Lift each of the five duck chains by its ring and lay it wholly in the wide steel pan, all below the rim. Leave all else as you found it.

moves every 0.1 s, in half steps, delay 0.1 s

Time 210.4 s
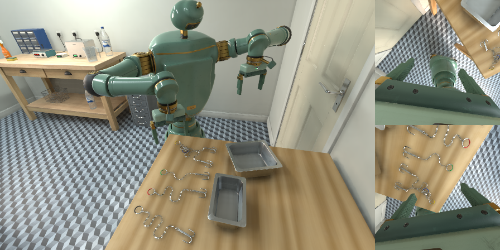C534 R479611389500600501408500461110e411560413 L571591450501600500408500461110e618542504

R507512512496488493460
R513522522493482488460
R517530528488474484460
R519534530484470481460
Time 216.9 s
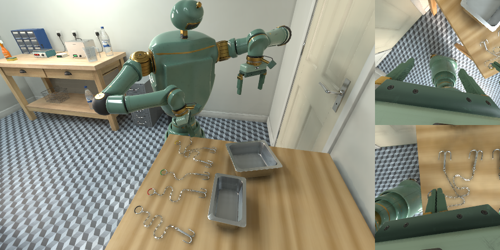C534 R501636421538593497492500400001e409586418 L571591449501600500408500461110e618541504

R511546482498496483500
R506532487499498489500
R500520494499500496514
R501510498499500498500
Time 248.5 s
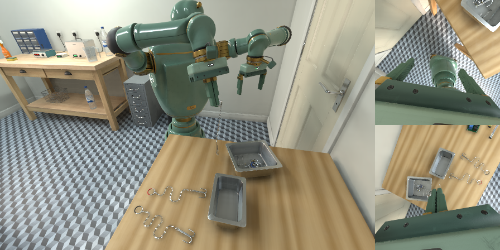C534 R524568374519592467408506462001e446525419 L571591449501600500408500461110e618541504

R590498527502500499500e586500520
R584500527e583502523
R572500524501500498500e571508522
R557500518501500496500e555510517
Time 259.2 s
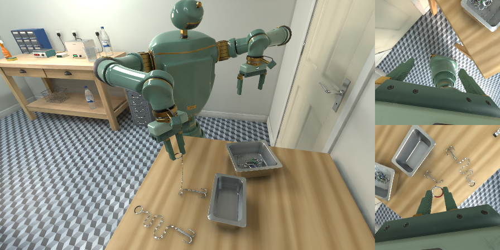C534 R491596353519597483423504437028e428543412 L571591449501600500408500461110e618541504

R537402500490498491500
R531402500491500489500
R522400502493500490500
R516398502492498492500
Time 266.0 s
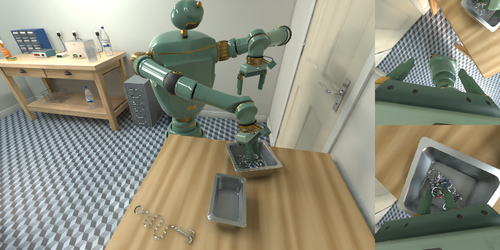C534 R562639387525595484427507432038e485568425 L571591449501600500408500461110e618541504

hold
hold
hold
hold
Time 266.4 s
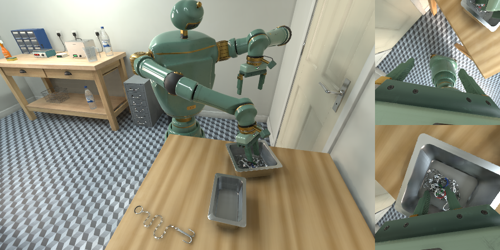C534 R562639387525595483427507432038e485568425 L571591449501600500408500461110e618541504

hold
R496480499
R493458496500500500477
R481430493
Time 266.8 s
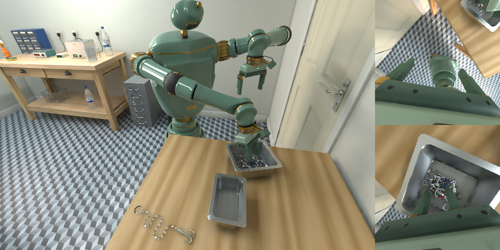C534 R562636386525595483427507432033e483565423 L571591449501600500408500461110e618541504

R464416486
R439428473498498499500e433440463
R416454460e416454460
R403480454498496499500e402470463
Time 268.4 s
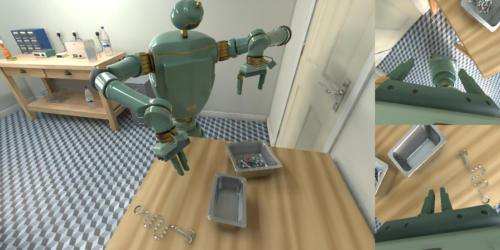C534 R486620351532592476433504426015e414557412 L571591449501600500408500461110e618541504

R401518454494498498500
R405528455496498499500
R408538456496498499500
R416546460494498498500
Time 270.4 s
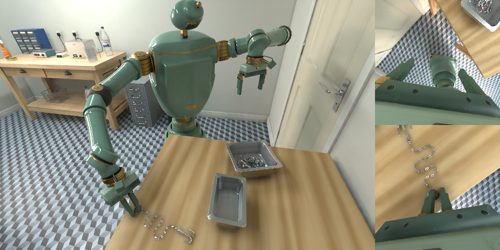C534 R450646334535589472436500423015e409574415 L571591449501600500408500461110e618541504

R500498500498500499485
hold
R499500502500500500500
hold
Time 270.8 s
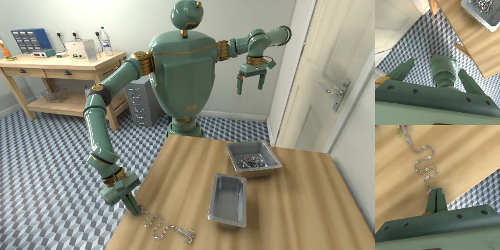C534 R450646334535589471436500423002e408574415 L571591449501600500408500461110e618541504

hold
hold
R500484500
R504464499
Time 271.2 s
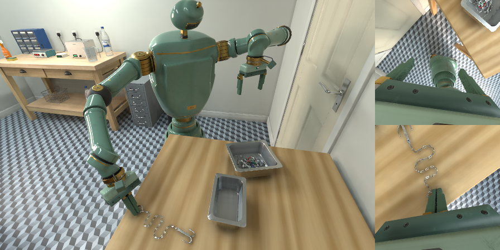C534 R450645334535589471436500423002e408573415 L571591449501600500408500461110e618541504

R519436493496504499500
R533414484493510496500
R547406480489514495500e506452493
R554404478486516492500e510448493
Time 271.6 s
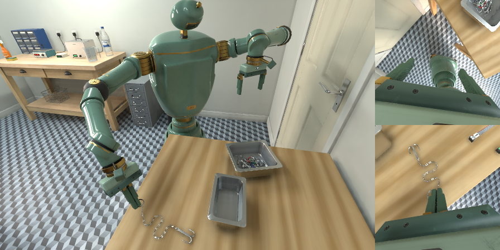C534 R457629330535587464431498427002e408565414 L571591449501600500408500461110e618541504

R557402474486516492500e516456496
R555404474486516492500e519462497
R555404474484518489500e525462492
R557402474484518489500e528460495
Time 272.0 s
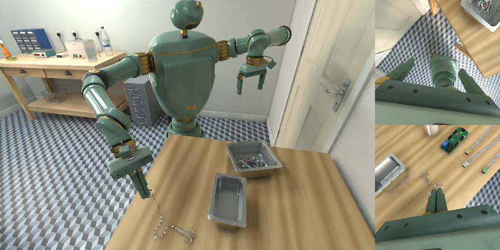C534 R469608324535580451422495437002e412556413 L571591449501600500408500461110e618541504

R554402476484516489500e533462495
R550400477484516489500e534460497
R547396480483516487500e534458497
R542394483483514487500e531460500
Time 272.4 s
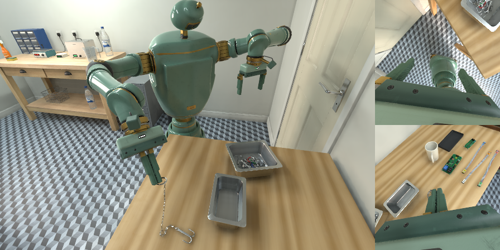C534 R480586319534570438415495448002e419547412 L571591449501600500408500461110e618541504

R535392485485514486500e531460502
R530392488485514486500
R524388490483514485500
R518386495483514485500
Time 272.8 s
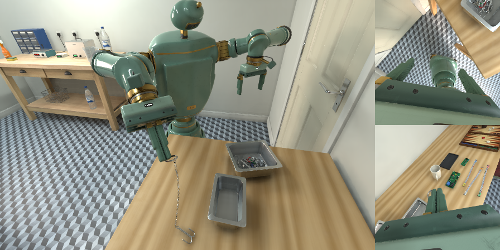C534 R487563315534559427409499458002e425539413 L571591449501600500408500461110e618541504

R511386499483512485500
R509390505485510486500e513458514
R521406522493502490500
R532424540497494495500
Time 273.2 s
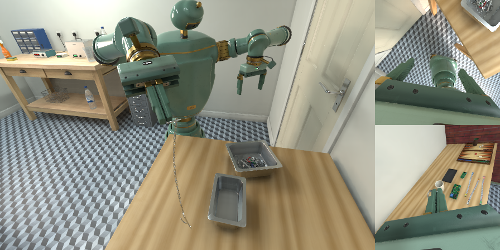C534 R490542316533549419407504464002e428532415 L571591449501600500408500461110e618541504

R540448544502490499500
R536468541506488502500
R539484546508484502500
R546496552507482504500
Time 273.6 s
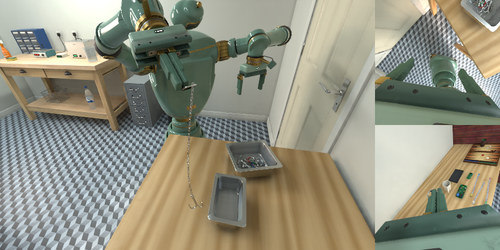C534 R499532326541551425411506455002e430526418 L571591449501600500408500461110e618541504

R557498565507482504500
R566500576509482505500e509480511
R569498579508482502500e511478511
R569500579508482502500
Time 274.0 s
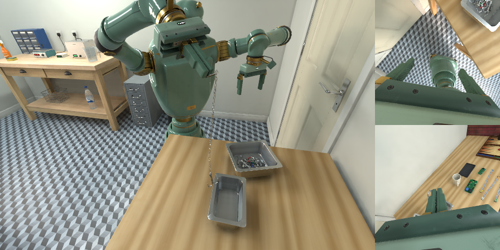C534 R513532341549556433417506444002e431523420 L571591449501600500408500461110e618541504

R569500579508482502500
R571500580508482502500
R571500580506482502500
R568498577506480502500e526486509
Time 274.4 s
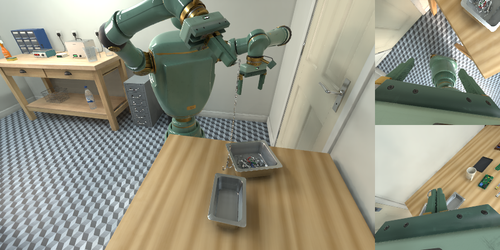C534 R529532358556560443425508434002e436520421 L571591449501600500408500461110e618541504

R560498568506480500500
R550498558504482499500
R543502547504480499500
R538500542505480497500
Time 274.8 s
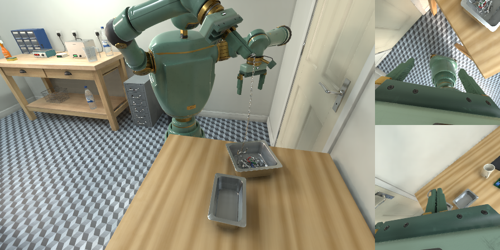C534 R541532371564562455436511424002e442519422 L571591449501600500408500461110e618541504

R538500542503482497500
R538500544503482497500
R523498529
R507498510
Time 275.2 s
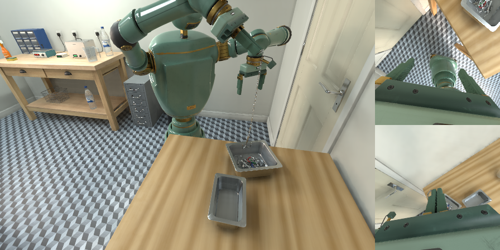C534 R548532379570562464445514418002e445521421 L571591449501600500408500461110e618541504

R499498502500498500500
R498500499
hold
hold
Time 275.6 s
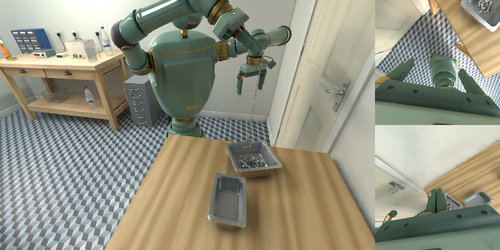C534 R548532379570562465446514417002e445521421 L571591449501600500408500461110e618541504

hold
hold
hold
hold
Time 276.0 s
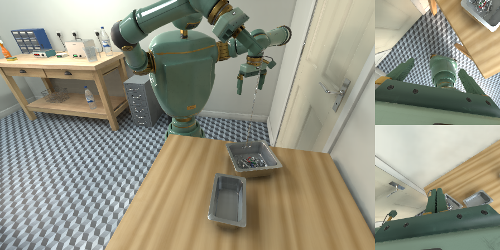C534 R548532379570562464446514417002e445521421 L571591449501600500408500461110e618541504

hold
hold
hold
hold
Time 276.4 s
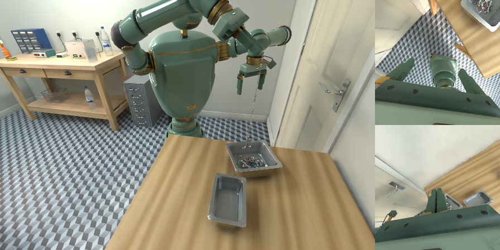C534 R548532379570562464446514417002e445521421 L571591449501600500408500461110e618541504

hold
hold
R500524500501502502500
R501552498505502505500
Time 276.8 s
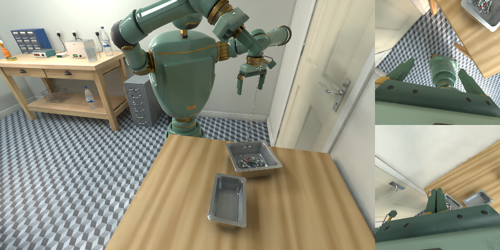C534 R548534379569563464445514418002e445522421 L571591449501600500408500461110e618541504

R501576496506502510500e503516490
R502584499507502512500e507516491
R512568503507504512500e524514494
R522546504507504512500e539508502
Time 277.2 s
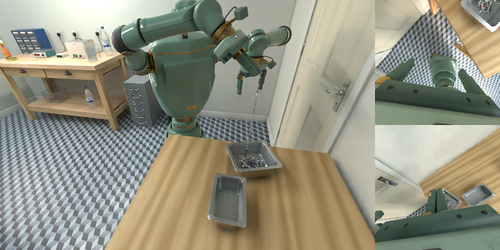C534 R550550378563570466442514419002e447525419 L571591449501600500408500461110e618541504

R536538506507504512500
R546538507507504512500
R550544506507504512500
R546554505507504510500
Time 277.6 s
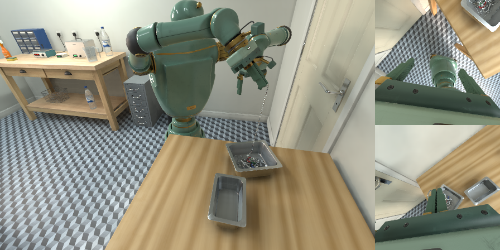C534 R558558379556577469439513421002e457527420 L571591449501600500408500461110e618541504

R534572503506504510500
R522586502505504512500
R508596502505504512500e526534497
R499602502507504512500e518538495
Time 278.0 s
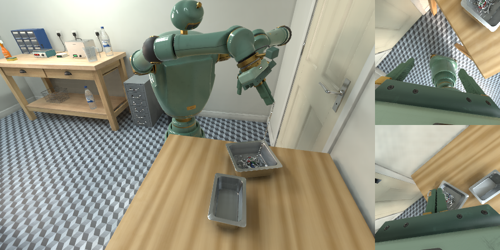C534 R564575380548583472436511424002e469534421 L571591449501600500408500461110e618541504

R496602501507504512500e518542495
R494604498507504512500e522546496
R496604499505504512500e525548499
R498604501505504512500e526552503
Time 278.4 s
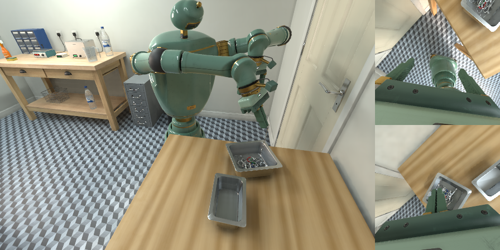C534 R564601380539589475433509427002e475546420 L571591449501600500408500461110e618541504

R496602501505504512500e529556506
R496602501505504512500e535562510
R496604499505504512500e538566519
R496600499505504512500e543570526
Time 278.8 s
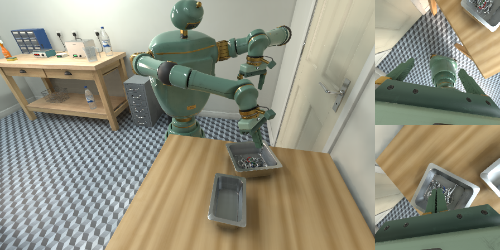C534 R563625380529593479430506429002e482560423 L571591449501600500408500461110e618541504

R498580501504504509500e538560529
R498556501501502504514e525544522
R498528499499500502500e515522514
Re507506506
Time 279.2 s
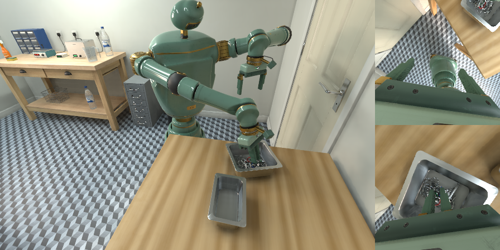C534 R562638380525595480429504430016e488570428 L571591449501600500408500461110e618541504

hold
hold
hold
hold
R499482502
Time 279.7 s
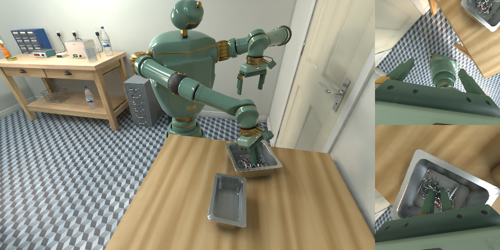C534 R562638380525595480429504430016e488570428 L571591449501600500408500461110e618541504

R499462502500500500540
R499436504500500500540
R496416505500500500540
R496406507500500500540
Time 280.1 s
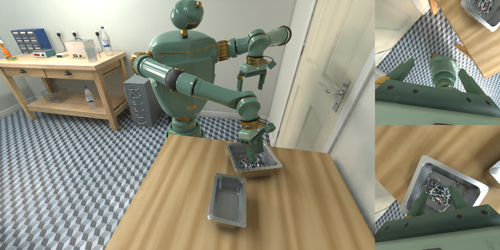C534 R562625380525595480429504430074e485561425 L571591449501600500408500461110e618541504

R495406511502500501536
R493408517e485440496
R491416518e484442498
R491438516
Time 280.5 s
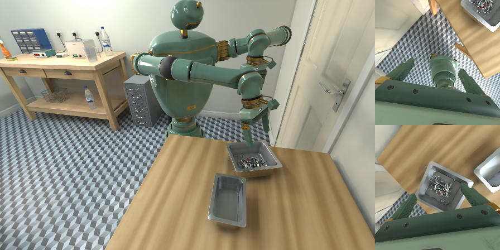C534 R561606383525595480429504430110e481549424 L571591449500600500408500461110e618541504

R494460513
R496482507
hold
R499498502
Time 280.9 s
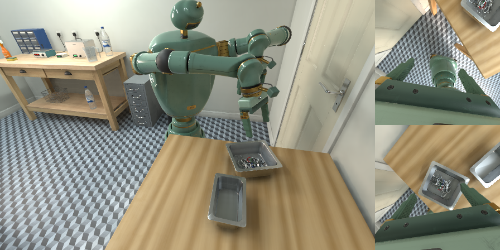C534 R560601384525595480429504430110e480545424 L571591449501600500408500461110e618541504

hold
hold
hold
hold
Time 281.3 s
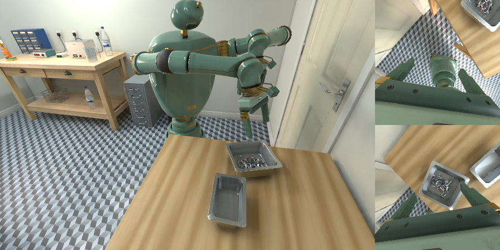C534 R560600385525595481429504430110e480545424 L571591449501600500408500461110e618541504

hold
hold
hold
hold
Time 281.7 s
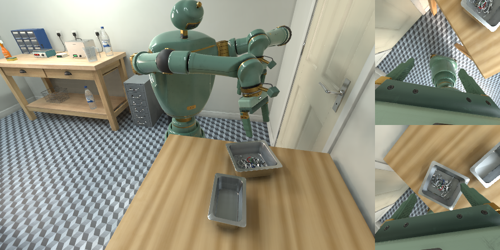C534 R560600385525595481429504430110e480545424 L571591449501600500408500461110e618541504

done
